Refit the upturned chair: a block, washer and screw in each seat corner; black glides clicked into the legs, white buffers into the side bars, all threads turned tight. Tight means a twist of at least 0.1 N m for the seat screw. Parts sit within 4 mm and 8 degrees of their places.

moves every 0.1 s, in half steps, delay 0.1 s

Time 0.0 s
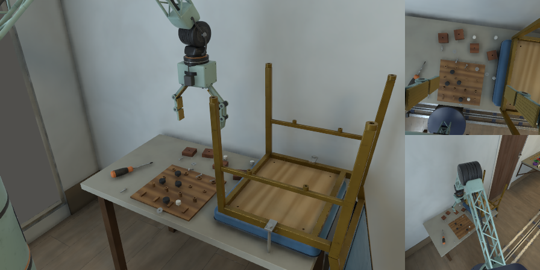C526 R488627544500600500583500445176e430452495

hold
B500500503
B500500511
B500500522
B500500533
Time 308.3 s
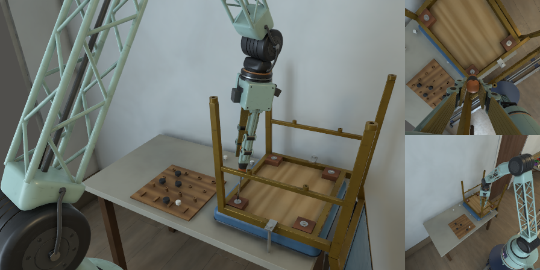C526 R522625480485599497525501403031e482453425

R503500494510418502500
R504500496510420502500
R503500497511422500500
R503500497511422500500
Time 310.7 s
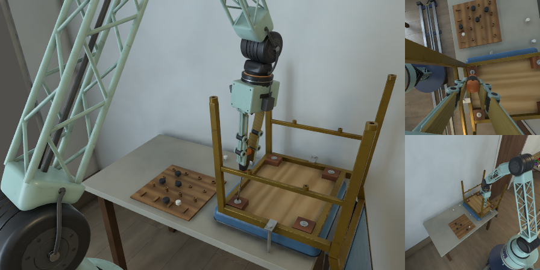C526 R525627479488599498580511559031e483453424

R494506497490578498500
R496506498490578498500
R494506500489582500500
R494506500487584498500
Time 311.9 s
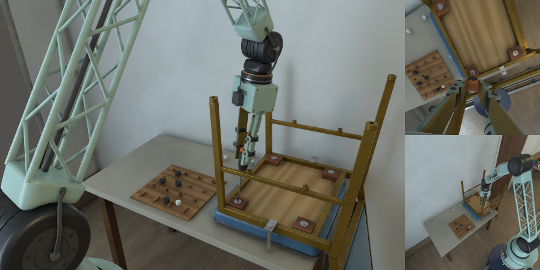C526 R522627480484599497533502406031e483454426

R500506506489584500500
R500506506489582500500
R500506506487582498500
R501506504487582498500
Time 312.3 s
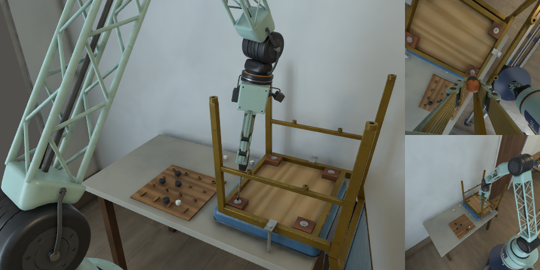C526 R522627481484599498472494404031e484454425

R501506504489584500500
R503508503489584500500
R503508503489582500500
R503508503490582498500
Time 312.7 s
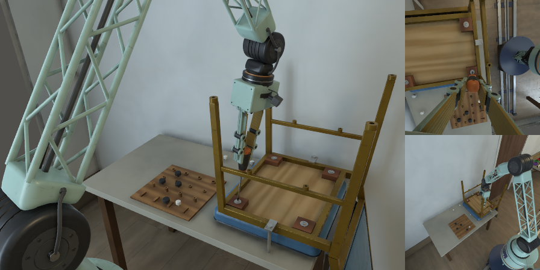C526 R523627482484599499426487434031e484454426

R504508502490582498500
R504508502489582500500
R504508502489580500500
R503508500490580498500
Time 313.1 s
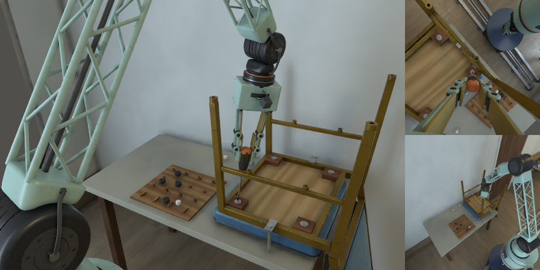C526 R524627482484599500401484497031e484454425

R504506499490576498500
R503506500493550498500
R500506500
hold
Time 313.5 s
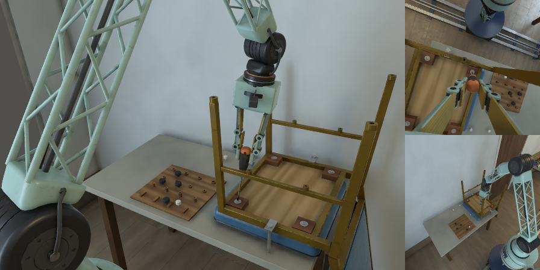C526 R525627482485599501409486539031e484454425

hold
R500500500
R500494500500500500500
R499492499503488500500
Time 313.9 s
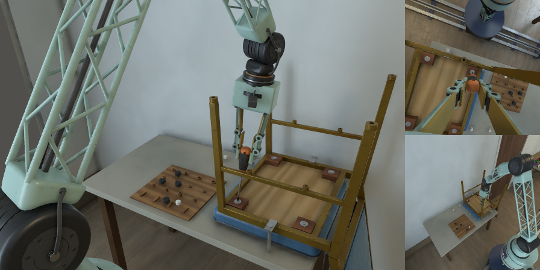C526 R524627482486599501409487540031e484454425

R497492500503472500500
R499496501504458502500
R497498503507446502500
R497500500510434502500
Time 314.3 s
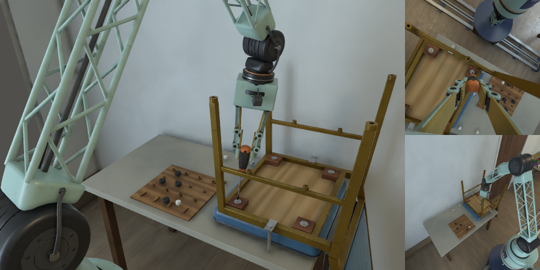C526 R524626482485599501402485516031e483453424

R496498498511426500500
R496498498511422500500
R493498498510422502500
R496500498510422502500
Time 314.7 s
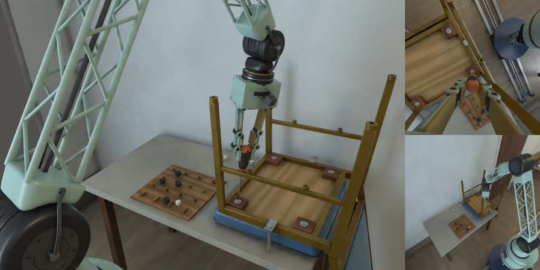C526 R523625482484599500410486459031e483453424

R497500497510422502500
R496500496510422502500
R496500496511422500500
R499498496511420500500
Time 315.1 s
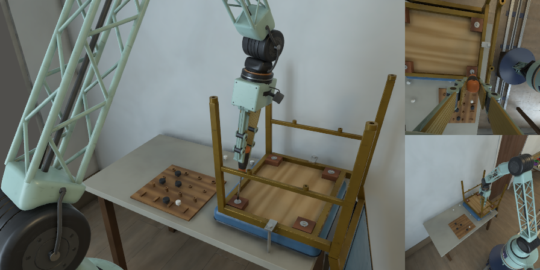C526 R522625481484599499443489419031e483453425

R499498496513418502500
R499500496510418502500
R500500494510418502500
R500500494511418500500
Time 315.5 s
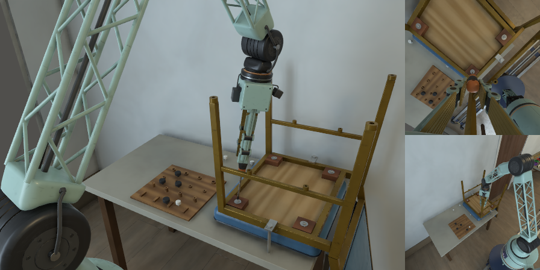C526 R522625480484599497509499400031e483453425

R503500494511418500500
R503500494511418500500
R504500496510420502500
R503500497511420500500
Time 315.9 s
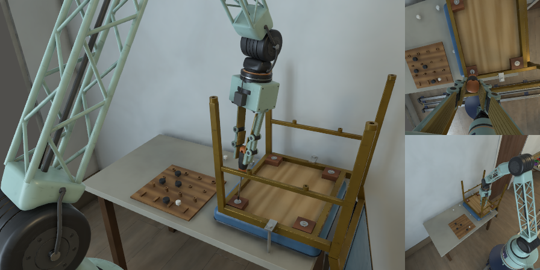C526 R522625479485599496566507425031e482453425

R503500497511422500500
R503500497511422500500
R504500499511422500500
R506500500510420502500
